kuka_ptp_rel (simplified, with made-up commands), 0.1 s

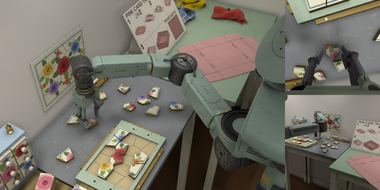R joints 44 97 -82 87 -83 99 -121, 787 -1 44, -1 0 -100, 25 97 0, 55. Torso joints 569. Base. Camera 176 680 976, 36 -65 -67, -88 -48 -1

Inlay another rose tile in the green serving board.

PTP_REL {A1 -0.06, A2 -0.01, A3 -0.02, A4 -0.11, A5 -0.03, A6 -0.02, A7 -0.05}
